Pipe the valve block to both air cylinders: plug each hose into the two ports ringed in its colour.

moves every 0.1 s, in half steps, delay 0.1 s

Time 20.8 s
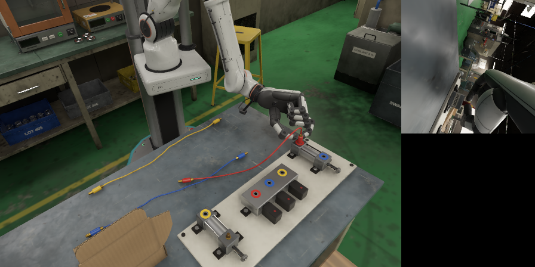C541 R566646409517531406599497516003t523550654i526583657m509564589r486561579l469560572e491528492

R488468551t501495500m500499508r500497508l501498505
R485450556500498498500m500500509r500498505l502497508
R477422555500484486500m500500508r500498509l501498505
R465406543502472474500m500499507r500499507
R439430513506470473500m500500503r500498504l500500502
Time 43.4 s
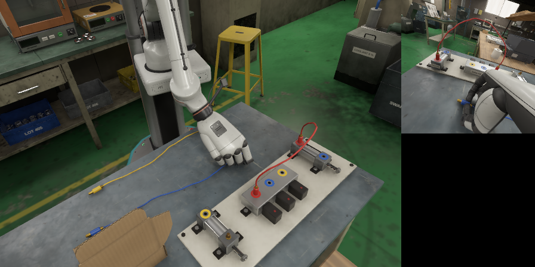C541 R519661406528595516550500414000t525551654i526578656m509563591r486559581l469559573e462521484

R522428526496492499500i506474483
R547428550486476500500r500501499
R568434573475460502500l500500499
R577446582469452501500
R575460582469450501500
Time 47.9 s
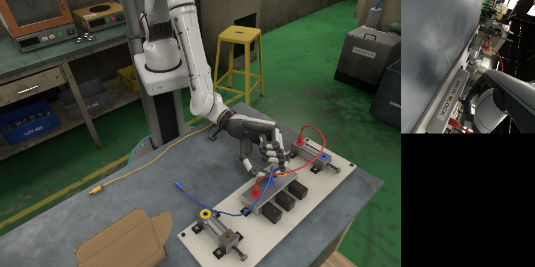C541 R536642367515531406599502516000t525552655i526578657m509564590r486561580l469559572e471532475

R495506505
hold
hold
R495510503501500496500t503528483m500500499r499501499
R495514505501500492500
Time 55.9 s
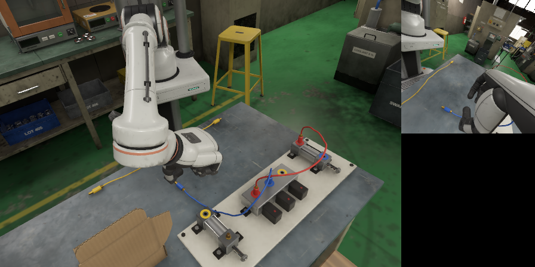C541 R481632368485597516574500568012t524543655i525591657m509562605r486557594l469556584e456559433

hold
hold
R495512505
R493528509498502502500
R488544514497506506500
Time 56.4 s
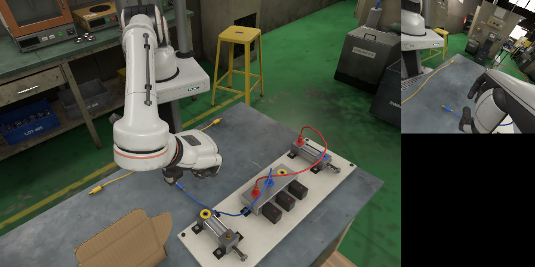C541 R480634368484597517574500567012t524543655i525591657m509562605r486557594l469556584e456559433

R485556518495508507500
R483566520493510507500
R483564520493510505500
R485552516495506503500
R490532511
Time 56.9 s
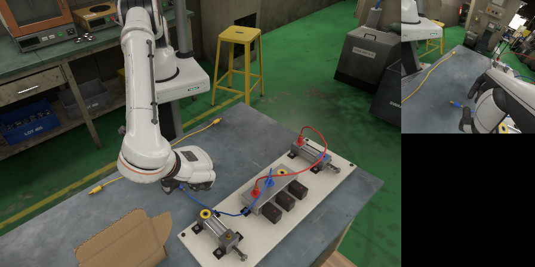C541 R476651372479597515579508561012t524543655i525591657m509562605r486557594l469556584e455553435

R497514508
R499502504498500500500
R500498502
hold
hold
R499512510500502500500
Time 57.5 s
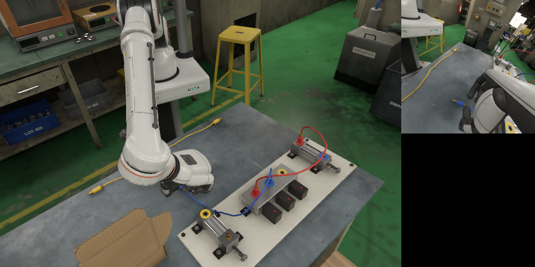C541 R475654373479597514579509561012t524543655i525591657m509562605r486557594l469556584e454552436

R498526516
R496528514498502500500
R497522508
R495514505
R497510504
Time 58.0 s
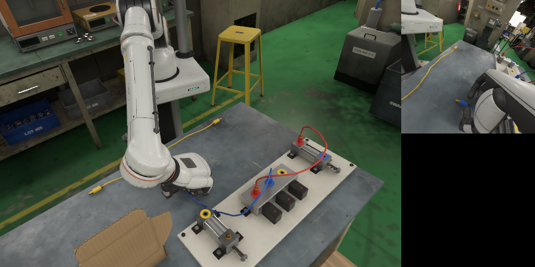C541 R474660375479597513580509559012t524543655i525591657m509562605r486557594l469556584e454552436

R497504504
hold
R500498502
hold
hold
hold
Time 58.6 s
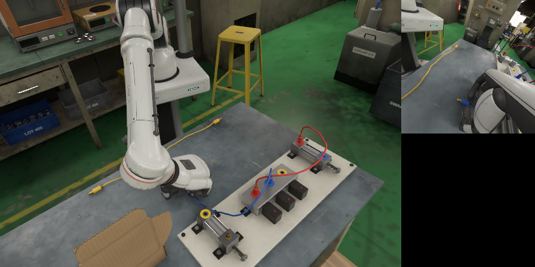C541 R474662376479597513580509559012t524543655i525591657m509562605r486557594l469556584e454552436

Rt500505500i500494499
hold
Ri500494500
Rt500502500i500495500
Rt500502500i501495500
Rt500503500i501494500
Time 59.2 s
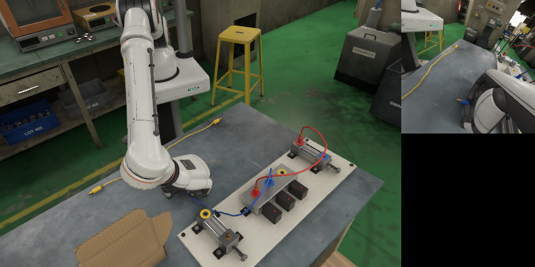C541 R474662376479597513580509559003t524548655i525583657m509562605r486557594l469556584e454552436

Rt500503500i501495500
Rt500504500i500495500
Rt500500499i500499499
Rt501503498i501496497m500500498r500500498l501500499
Rm500500496r500500496l501500497
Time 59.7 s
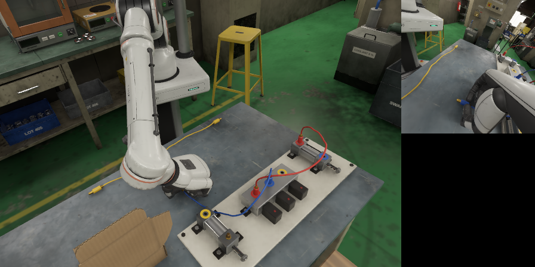C541 R474662376479597513580509559000t524550655i526579657m509562605r486557594l469556584e454552436

Rt501505498i501495498m500500495r500500496l501500496
Rt500506498i500494498m500500495r500500496l500500496
Rm500500496r500500496l500501497
Rt501507497i501493497m500500496r500501496l500501497
R500490502t501508496
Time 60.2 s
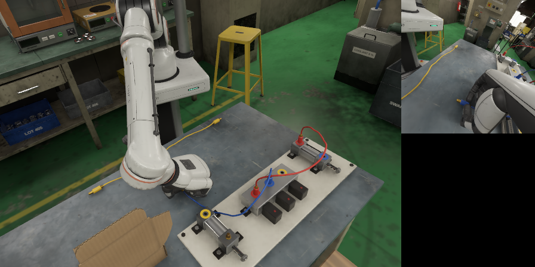C541 R474662376479597513580509559000t524550655i526578657m509562598r486557587l470557579e454552436

R498472502t501509496i501492496m500500499l501500500
R497450504498502500500m500500501r500501500
R499430504496506497500t501510496i502491495
R497420504491514493500t501510495m500500499r499501498l500501499
R495416505482528487500t501511495i502490494m500501497l500501498
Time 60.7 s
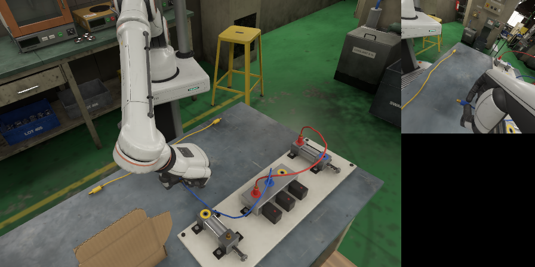C541 R474650376481598511582509556000t524550655i526578657m509562597r486558586l470557578e453546439

R497416508472538482500
R506420511468540481500t502512494i502489493m500500499
R519426511466538485500t502513494i502488493
R540436514464536486500m500500501l501499501
R558448519461532490500t502514493i503487493r500500501
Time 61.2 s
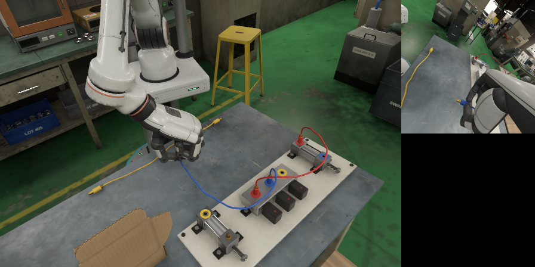C541 R477629376495599487597507522000t524550655i526578657m509563594r486559584l469558576e446520462

R576466522458528494500t502515493m500500501
R587482523458524498500i503486492
R590494522459520502500
R592498522459518506500t502516492i502485491r500501499
R590500522462516510500
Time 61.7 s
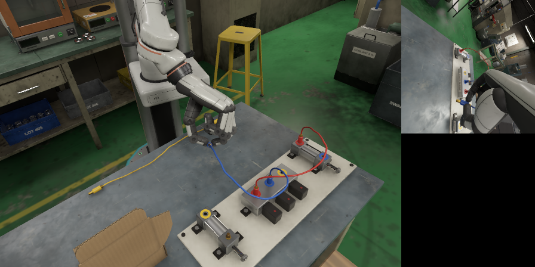C541 R498622380489588453599509494000t525551655i528578657m509563595r486558585l470557577e450507491

R590502522463514515500t502517491i500484490l500501499
R590502520463512517500
R594500518463510517500
R596496519463512517500t505518490i496483489m500500499r500500499
R599494517463514517500
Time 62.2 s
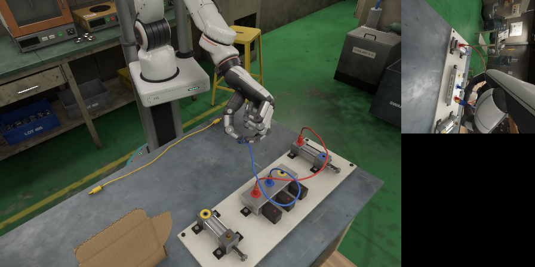C541 R521623383469564430595519475000t523551655i534577658m509563595r486559584l469558576e457506497

R599500515463516519500t506519490i499481488m500500498l501500499
R597504515465518519500
R597506515467524515500t503522489i504479487r500501499
R595504512468528511500
R591504512471530506500t503523488i504478485l500500499
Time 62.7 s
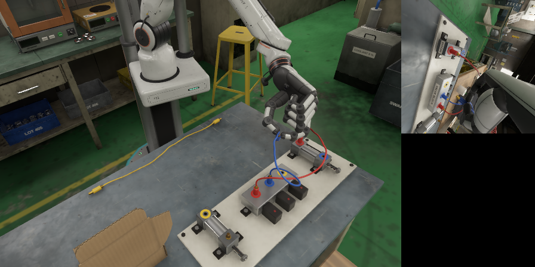C541 R544621386445534424583522450000t526552655i527578658m509563593r486560583l470558575e483516490

R588502509476532498500t502523487i504476484m500500499r499500499
R582502508479534493500
R578506508481532489500t502525486i506475483m500501499
R572512507486528486500
R564518506488522484500
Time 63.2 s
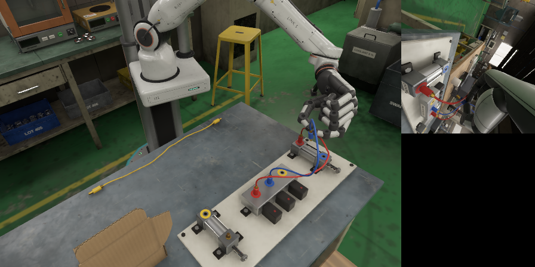C541 R566622389424524440563507423000t526552655i526578659m509563592r485560582l469558575e511540486

R552540506493512491500t503526485i506473481m500500499r500501499l501501499
R538558506
R520554503t503527485m500500499r500501498
R506536501t503526486i506474482m500500499l500500499
R500518500t503528484i506471480
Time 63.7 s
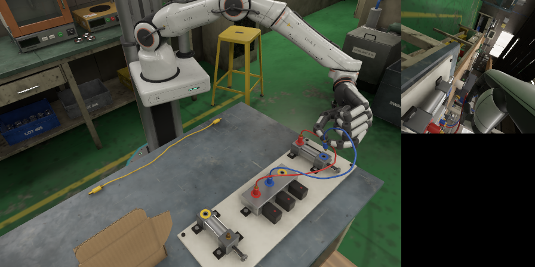C541 R577634391420526446556501417000t526552655i526578659m509563591r486561581l469559573e523562485

Rt503525486i506474483m500501498r500501498l500501499
Rt502521489i505478486m500501497r500501497l500501498
R498498502t501517492i504482489m500501497r500501497l500501498
Rt501515492i504483489m500500499r500501499
Rl501500500
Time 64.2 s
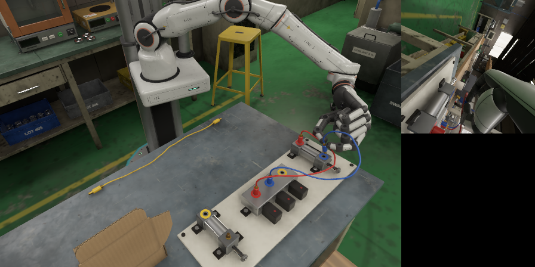C541 R577636391420526445557500418000t525552656i526578659m509565587r486561578l468560571e523564485

hold
hold
hold
Ri504483490m500500501r499500501l501499501
hold
